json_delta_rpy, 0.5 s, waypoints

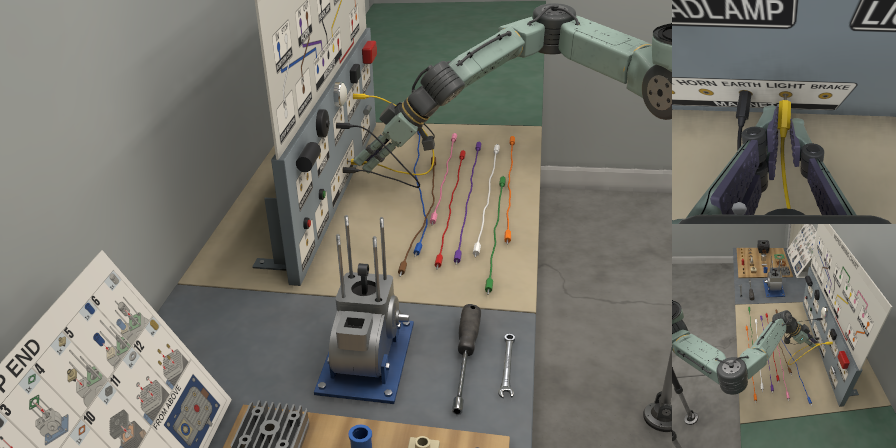R 855 24 61, 69 1 -72, 2 -100 0, 12. Base. Camera 513 1501 812, 24 -82 -52, -97 -23 -8

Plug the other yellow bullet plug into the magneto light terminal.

{"arm": {"position": {"x": 6.4, "y": -0.3, "z": -3.7}, "rotation": {"roll": 0.1, "pitch": -0.6, "yaw": 0.1}, "grip": 0.00}, "base": {"forward": -0.1, "left": 0.0, "turn_left": 0.0}}
